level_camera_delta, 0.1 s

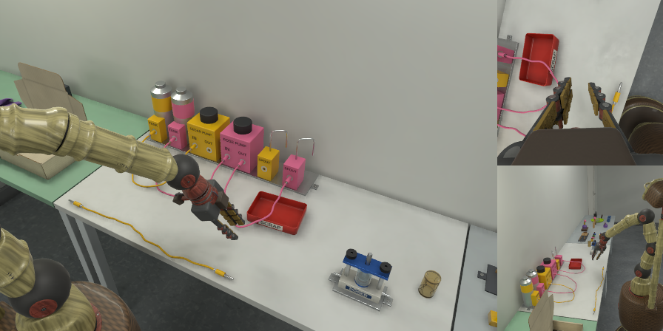R -44 831 756, 40 90 20, -16 28 -95, 33. Base. Camera 954, 0 63 78, 100 0 0

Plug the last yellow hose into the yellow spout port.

R487504480495512514500 B500500500
